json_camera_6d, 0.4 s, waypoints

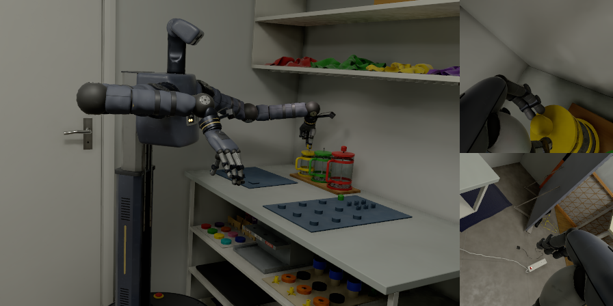R -10 67 1398, -6 98 19, 69 17 -70, 96, tips 15 -12 123, 21 106 124, 4 106 125, -13 107 122, -28 104 102. L 407 -40 2453, -5 98 19, -4 18 -98, 31, tips 15 -24 124, 24 -70 125, 6 -70 125, -10 -40 66, -22 -39 59. Base. Camera 565, 5 -98 -19
{"right": {"position": [-0.010, 0.067, 1.398], "rotation": [0.718, -0.088, 0.691, 0.694, 0.174, -0.699], "gripper": 0.096, "thumb": [0.015, -0.012, 0.123], "index": [0.021, 0.106, 0.124], "middle": [0.004, 0.106, 0.125], "ring": [-0.013, 0.107, 0.122], "little": [-0.028, 0.104, 0.102]}, "left": {"position": [0.407, -0.040, 2.453], "rotation": [0.998, 0.061, -0.029, -0.040, 0.184, -0.982], "gripper": 0.031, "thumb": [0.015, -0.024, 0.124], "index": [0.024, -0.070, 0.125], "middle": [0.006, -0.070, 0.125], "ring": [-0.010, -0.040, 0.066], "little": [-0.022, -0.039, 0.059]}, "base": [0.000, 0.000, 0.000]}

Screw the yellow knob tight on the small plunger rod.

{"right": {"position": [-0.010, 0.067, 1.399], "rotation": [0.718, -0.089, 0.691, 0.694, 0.174, -0.699], "gripper": 0.096, "thumb": [0.015, -0.012, 0.123], "index": [0.021, 0.106, 0.124], "middle": [0.004, 0.106, 0.125], "ring": [-0.013, 0.107, 0.122], "little": [-0.028, 0.104, 0.102]}, "left": {"position": [0.407, -0.040, 2.453], "rotation": [0.998, 0.061, -0.029, -0.040, 0.184, -0.982], "gripper": 0.023, "thumb": [0.015, -0.029, 0.124], "index": [0.024, -0.066, 0.125], "middle": [0.006, -0.066, 0.125], "ring": [-0.010, -0.040, 0.065], "little": [-0.022, -0.039, 0.059]}, "base": [0.000, 0.000, 0.000]}
